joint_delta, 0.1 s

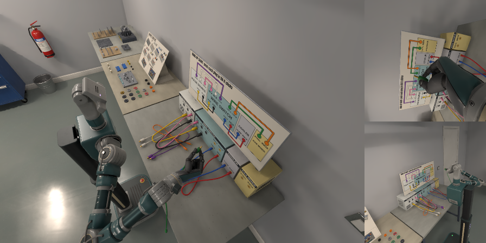R joints 114 124 -87 128 -67 31 -76, 397 -386 1341, 66 70 27, 73 -51 -46, 1, tips 19 36 124, 16 59 125, 7 45 62, -10 43 55, -22 42 50. Torso joints 751. Base. Camera 158 -684 1979, 31 57 -76, 88 -48 1

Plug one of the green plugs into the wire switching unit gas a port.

R524511432520560550427499t502536480i508463478m500500500r500500500l500500501 B500500500
